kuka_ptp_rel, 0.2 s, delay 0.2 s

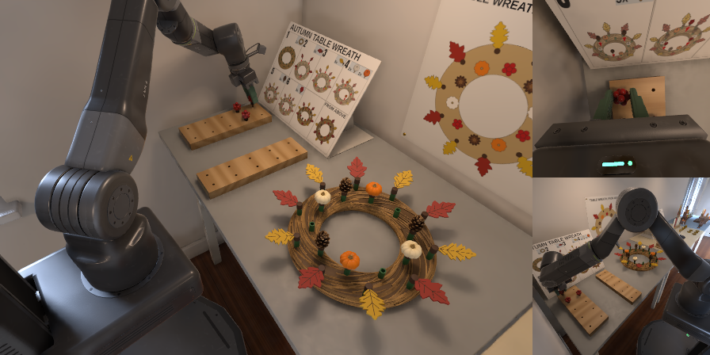R joints -38 59 60 -17 50 57, 679 328 64, 28 -5 -96, -16 -99 0, 29. Torso joints 425. Base. Camera 71 -503 618, 46 58 -67, 77 -64 -3

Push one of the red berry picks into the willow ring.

PTP_REL {A1 0.93, A2 -3.52, A3 0.84, A4 0.72, A5 2.35, A6 -1.90}
GRIP(0.3)
